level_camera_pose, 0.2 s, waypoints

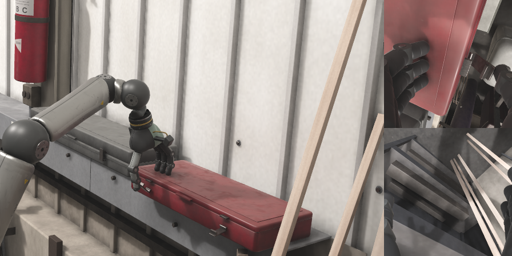R -234 602 659, 0 100 0, 11 0 99, 126, tips 0 -75 145, 23 74 147, 0 74 147, -23 74 147. L -71 467 1535, 24 94 23, -65 34 -68, 77, tips 0 64 145, 23 -29 147, 0 -30 147, -23 -31 147. Camera 2039, 1 21 98, 100 -7 0
R442650415500600500511500599126t500500500i500500500m500500500r500500500 L482617634524594523435534432077t500500500i500500500m500500500r500500500

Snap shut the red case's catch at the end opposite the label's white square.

L483620635519597518433526430051t500474501i500505499m500505499r500507499
